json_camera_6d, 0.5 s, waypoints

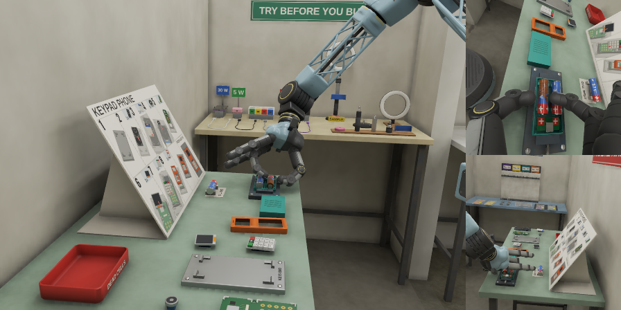R 104 66 1074, -31 84 -44, -94 -33 2, 24, tips 0 -25 159, 30 125 157, 0 21 160, -30 125 157. Camera 387, 2 -96 -27
{"arm": {"position": [0.104, 0.066, 1.074], "rotation": [0.128, -0.422, -0.898, -0.943, -0.331, 0.021], "gripper": 0.024, "thumb": [0.000, -0.025, 0.159], "index": [0.030, 0.125, 0.157], "middle": [0.000, 0.021, 0.160], "ring": [-0.030, 0.125, 0.157]}}

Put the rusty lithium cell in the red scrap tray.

{"arm": {"position": [0.104, 0.068, 1.075], "rotation": [0.127, -0.420, -0.899, -0.943, -0.331, 0.021], "gripper": 0.019, "thumb": [0.000, -0.023, 0.158], "index": [0.030, 0.125, 0.157], "middle": [0.000, 0.017, 0.160], "ring": [-0.030, 0.125, 0.157]}}
